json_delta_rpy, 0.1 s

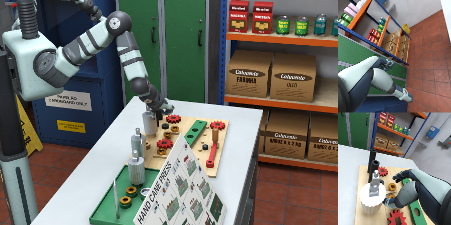R 430 -335 109, -2 40 -92, 100 7 1, 56, tips 8 10 104, 20 79 106, 5 79 105, -8 34 55. L 490 275 246, 0 0 -100, -100 0 0, 81, tips 13 10 103, 18 -89 104, 3 -89 105, -11 -90 102. Base. Camera -358 -1832 1013, 43 77 -47, 87 -50 -3

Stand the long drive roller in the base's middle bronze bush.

{"right": {"position": {"x": -3.8, "y": 1.1, "z": 0.2}, "grip": 0.76, "thumb": {"thumb_x": 1.1, "thumb_y": -1.8, "thumb_z": 0.3}}}
